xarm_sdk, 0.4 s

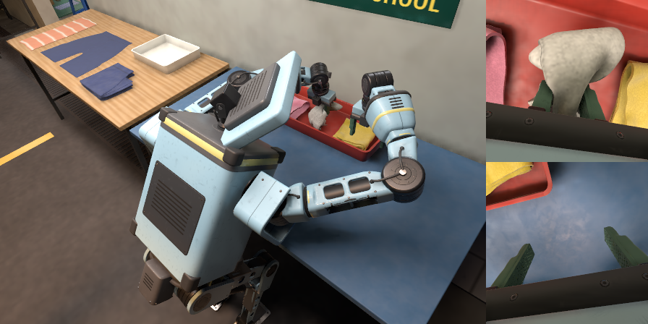R 507 -294 185, 1 -1 -100, 1 -100 1, 100. L 690 1 60, 25 0 -97, 0 -100 0, 30. Base. Camera -331 -651 945, 45 56 -70, 70 -71 -11
right.set_servo_cartesian([507.1, -293.7, 184.7, 179.3, -0.5, 0.4])
right.set_gripper_position(772)
left.set_servo_cartesian([689.7, 1.5, 60.2, -179.7, -14.2, 0.0])
left.set_gripper_position(234)
base.move(0.0, 0.0, 0.0)

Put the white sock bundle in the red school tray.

right.set_servo_cartesian([507.1, -293.6, 184.7, 179.2, -0.5, 0.4])
left.set_servo_cartesian([658.5, 1.1, 39.1, -180.0, -7.4, 0.1])
left.set_gripper_position(232)
base.move(0.1, 0.0, 0.0)
